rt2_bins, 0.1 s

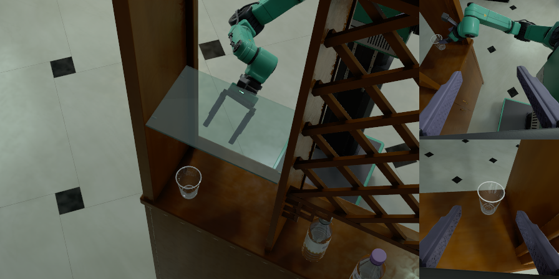R 605 -245 185, 81 -17 -56, -20 -98 2, 80. L 264 47 497, 24 -72 -65, -95 -32 1, 80. Camera 1507 164 1695, -48 -24 -84, -46 89 1

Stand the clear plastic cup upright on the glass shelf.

0 139 128 119 129 129 115 0 128 128 128 128 128 128 0
